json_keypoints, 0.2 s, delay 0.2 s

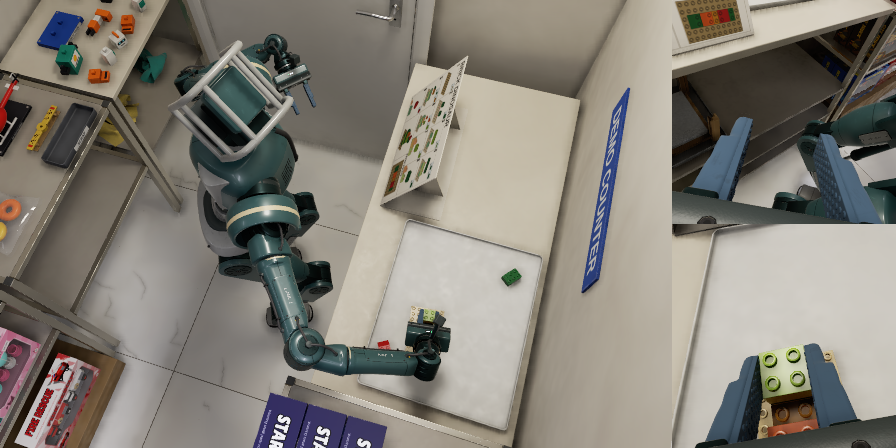R 427 -467 110, 29 71 -64, 93 -38 1, 31. L 220 249 144, 23 -85 -47, -97 -26 0, 46. Base. Camera 170 -853 1741, 4 40 -92, 98 -20 -5
{"right": {"points": [391.5, -552.3, 187.0, 403.0, -457.7, 109.9, 450.0, -476.8, 110.2]}, "left": {"points": [192.1, 351.5, 199.5, 188.2, 240.4, 143.5, 252.0, 257.7, 143.8]}, "base": [0.0, 0.0, 0.000]}

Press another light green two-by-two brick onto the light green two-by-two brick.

{"right": {"points": [392.0, -551.4, 176.5, 416.9, -464.3, 97.2, 435.6, -471.8, 97.3]}, "left": {"points": [192.2, 351.4, 199.5, 188.3, 240.3, 143.5, 252.2, 257.7, 143.8]}, "base": [0.1, 0.1, 0.000]}
